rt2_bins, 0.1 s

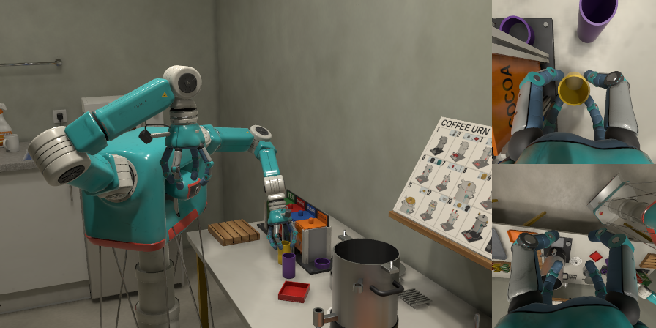R 312 -393 478, 0 0 -100, 0 100 0, 60, tips 0 -37 123, 36 0 123, 0 36 123, -36 0 123. L 376 249 66, 23 -31 -92, -17 -95 27, 43, tips 0 28 123, 29 0 123, 0 -28 124, -29 0 124. Base. Camera 770 -1399 784, -30 92 -24, 95 30 -2

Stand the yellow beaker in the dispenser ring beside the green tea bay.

0 128 128 128 128 128 128 135 128 128 128 128 128 128 128 128 128 128 128 128 128 128 128 128 128 128 198 128 128 128 130 128 128 128 129 127 129 128 127 128 128 128
